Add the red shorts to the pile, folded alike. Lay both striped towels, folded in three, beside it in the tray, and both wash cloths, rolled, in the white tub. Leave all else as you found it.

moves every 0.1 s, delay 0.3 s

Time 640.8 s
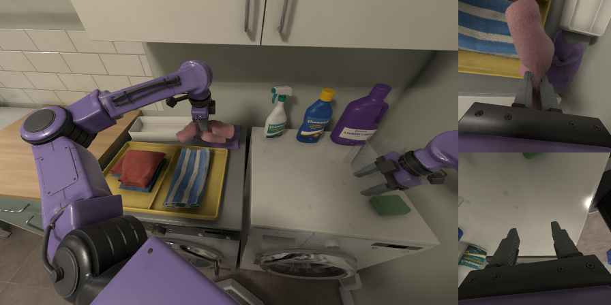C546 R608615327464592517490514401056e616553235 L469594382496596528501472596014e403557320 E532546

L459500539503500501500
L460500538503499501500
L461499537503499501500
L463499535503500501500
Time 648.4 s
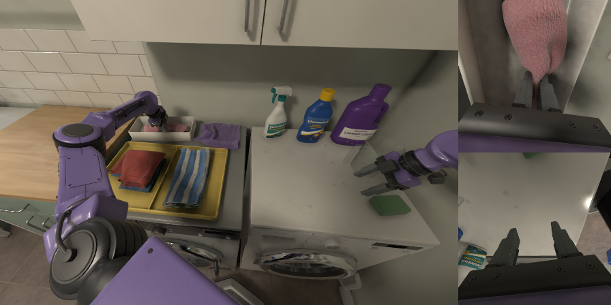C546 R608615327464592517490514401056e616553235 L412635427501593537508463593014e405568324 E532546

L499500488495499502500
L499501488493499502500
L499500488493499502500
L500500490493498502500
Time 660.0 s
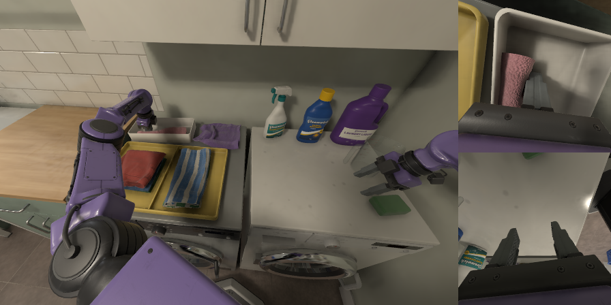C546 R608615327464592517490514401056e616553236 L394638420482598513502487599000e416570331 E532546

L512488514506501498500
L517486513506501498500
L523484512506501498500e494493497
L527484510505500497500
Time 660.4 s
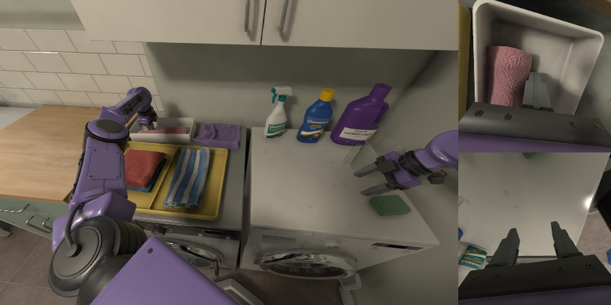C546 R608615327464592517490514401056e616553235 L395635425485597520501480598000e418570332 E532546

L530486509505500497500
L531489508505501497500
L532494507504501498500
L533498506503501498500
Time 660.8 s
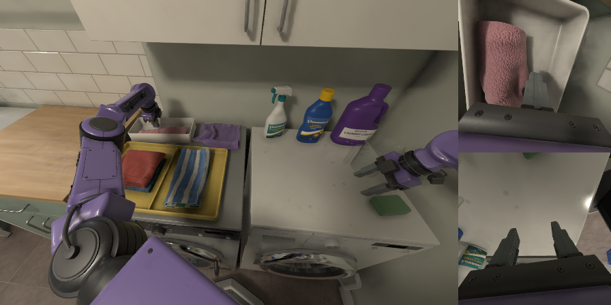C546 R608615327464592517490514401056e616553235 L404630429488596526501474597000e416567331 E532546

L534500505
L535501505501500498500
L534502504501500498500
L531503503
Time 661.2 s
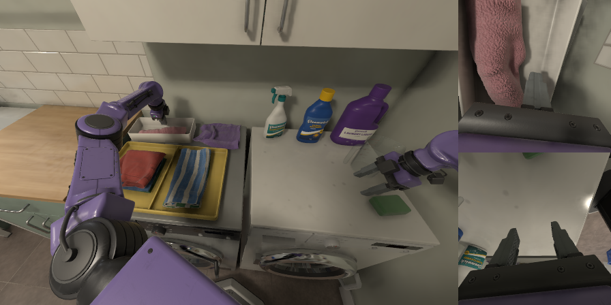C546 R608615327464592517490514401056e616553235 L416629431491595530502470595000e417566331 E532546

L526503502501501498500
L519504502
L513507502
L509511501499500499500
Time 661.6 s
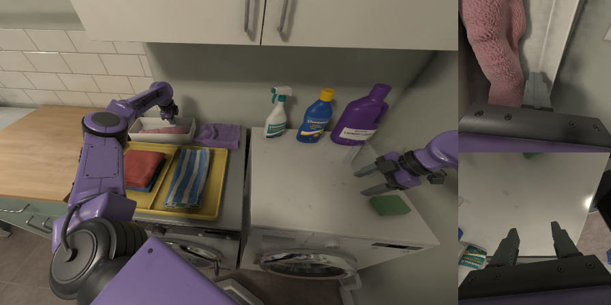C546 R608615327464592517490514401056e615553235 L426630432492595531501469595000e420565333 E532546

L506515501
L504517500499500500500
L503515500
L502512499499500500500
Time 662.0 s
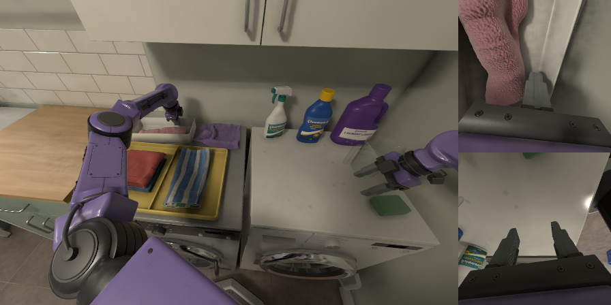C546 R608615327464592517490514401056e616553235 L429634433494595530501470595000e422566334 E532546

L501507498498500500500
L500504496497500500500
L500501492496500500500
L500501489496500500500
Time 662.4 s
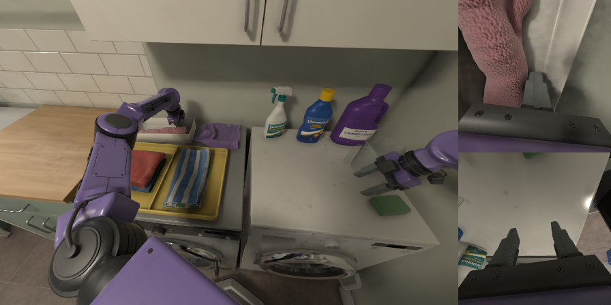C546 R608615327464592517490514401056e616553235 L430637432493596529501471596000e424568335 E532546

L500500487496500500500
L499500486496500500500
L499500486496500500500
L500500487496500500500
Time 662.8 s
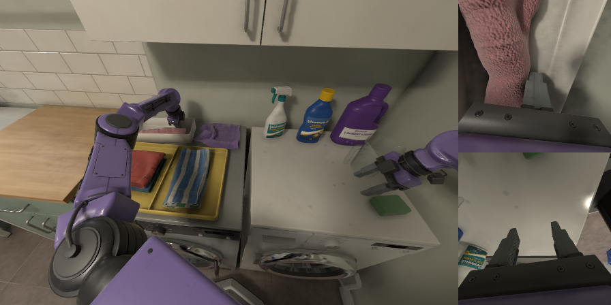C546 R608615327464592517490514401056e616553235 L430638430493597525501475597000e423567334 E532546

L500501488495500500500
L500500489495500500500
L500500489495500500500
L500500490496500500500
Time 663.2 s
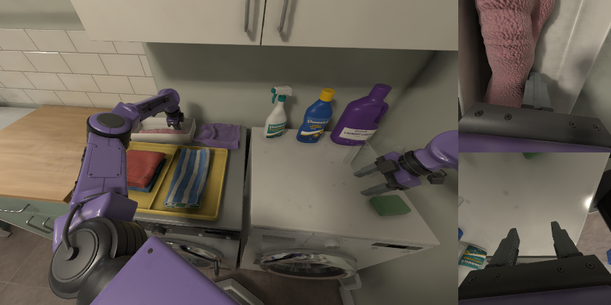C546 R608615327464592517490514401056e616553235 L429638425493598521501479598000e420566333 E532546

L500500490496500500500
L500500490496500500500
L500500490495500500500
L499500490495500500500
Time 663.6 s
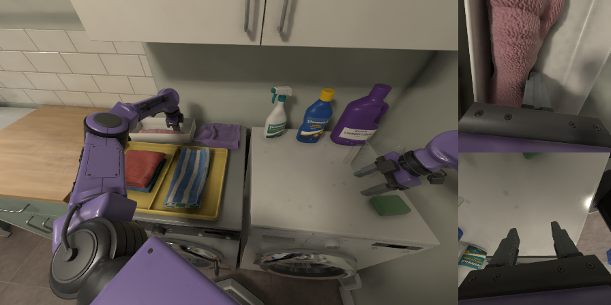C546 R608615327464592517490514401056e616553235 L429638422493599516501484599000e419566332 E532546

L499500492496500500500
L500500493497500500500
hold
hold
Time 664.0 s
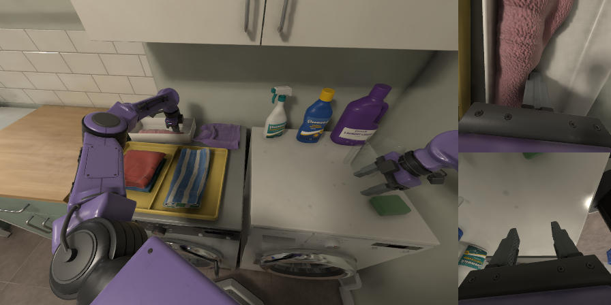C546 R608615327464592517490514401056e616553235 L429638419493599510501490599000e419565332 E532546

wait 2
L500500504501500500500
L500499508502500500500
L500497514504500499500
L500495516505500499507
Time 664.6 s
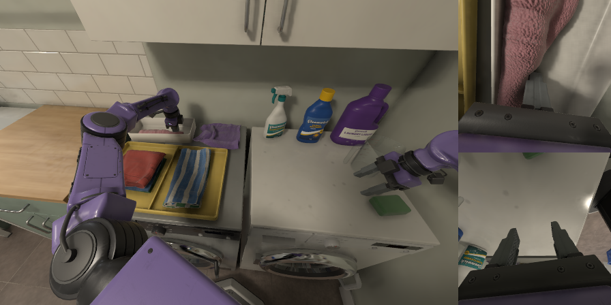C546 R608615327464592517490514401056e616553235 L429638418493599509501491600000e419565332 E532546

L501492514505500498500
L501488509505501498509
L502480505504501497500e492496497
L503472502503501497508e490493495
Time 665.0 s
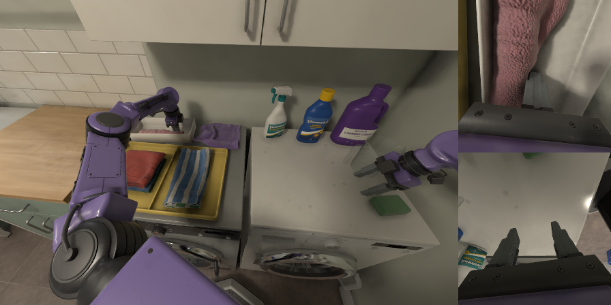C546 R608615327464592517490514401056e616553235 L429637422494599513501487599004e421566333 E532546

L505465501502500497500e492491495
L507461501502500498506
L507462500502500501500
L506464499503499505506
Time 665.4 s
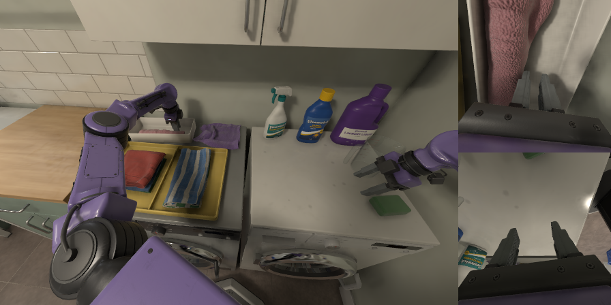C546 R609615327464592517490514401056e616553235 L430629424498598518502482598019e419564332 E532546

L507466497503498508500
L507467496503497511506
L509468494503497512500
L510469493503497512503
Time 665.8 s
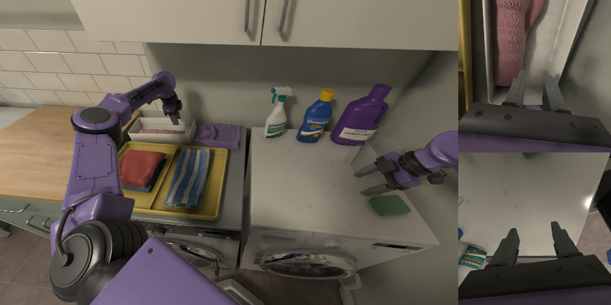C546 R608616327464592517490514401056e616553235 L433617424494598521501479598031e418559331 E532546

L510473492502498511500
L508478493501498509500
L505487495
L502494498
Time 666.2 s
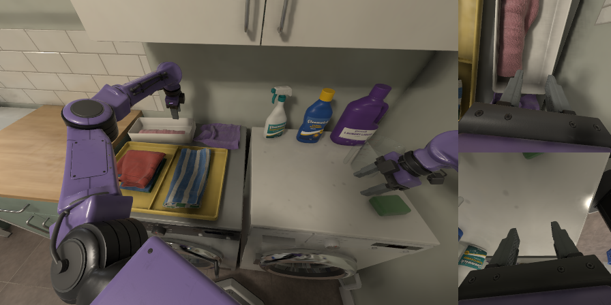C546 R608616327464592517490514401056e616553235 L435608422482596523501476597040e418553330 E532546

L501499499500500501500
L500500500
hold
hold
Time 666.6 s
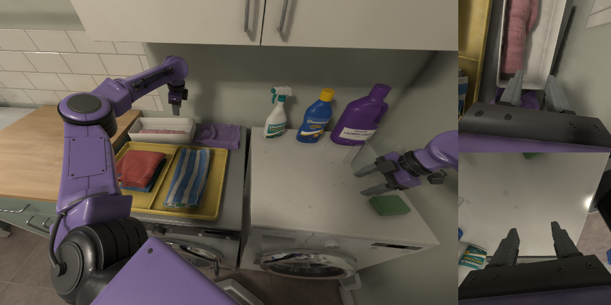C546 R608616327464592517490514401056e616553235 L437603421476594523501476597040e420551330 E532546

L511500496500501498500
L524501492499502497503e501500500
L541502486498504495500e503499501
L553502483497505494500e508498503
L560503481497505493500
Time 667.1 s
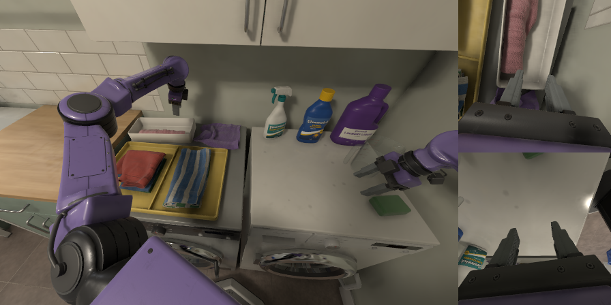C546 R609616327464592517490514401056e616553235 L440603420477594524502476597043e420551329 E532546

L560505480496505493504
L558506481496505493500
L556507482496505493500
L554508483496504493500
